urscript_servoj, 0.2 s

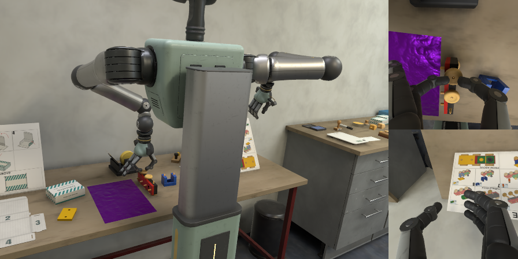R joints 83 120 -79 129 -72 -9 7, 322 -588 331, 36 -19 -91, 0 98 -20, 44, tips 0 -32 145, 23 30 146, 0 30 146, -23 29 146. L joints 79 14 -117 104 -64 -18 -89, 382 37 67, 0 0 -100, 3 -100 0, 13, tips 0 17 129, 23 -99 132, 0 -14 130, -23 -103 129. Torso joints 867. Base. Camera -857 526 669, 82 -50 -28, -50 -86 7
servoj([1.4399, 2.0923, -1.3726, 2.2460, -1.2545, -0.1540, 0.1142]) # right
rq_move(167) # right
set_thumb([0.000, -0.032, 0.145]) # right
set_index([0.023, 0.030, 0.146]) # right
set_middle([0.000, 0.030, 0.146]) # right
set_ring([-0.023, 0.029, 0.146]) # right
servoj([1.3794, 0.2375, -2.0392, 1.8178, -1.1121, -0.3078, -1.5531]) # left
rq_move(228) # left
set_thumb([0.000, 0.017, 0.129]) # left
set_index([0.023, -0.099, 0.132]) # left
set_middle([0.000, -0.014, 0.130]) # left
set_ring([-0.023, -0.103, 0.129]) # left
set_torso([0.867])
set_base([0.000, 0.000, 0.0000])

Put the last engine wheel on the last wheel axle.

servoj([1.4395, 2.0905, -1.3721, 2.2453, -1.2552, -0.1543, 0.1153]) # right
set_thumb([0.000, -0.031, 0.145]) # right
set_index([0.023, 0.029, 0.146]) # right
set_middle([0.000, 0.029, 0.146]) # right
servoj([1.3733, 0.2367, -2.0437, 1.8104, -1.1070, -0.3111, -1.5594]) # left
rq_move(229) # left
set_thumb([0.000, 0.016, 0.129]) # left
set_index([0.023, -0.102, 0.130]) # left
set_middle([0.000, -0.014, 0.131]) # left
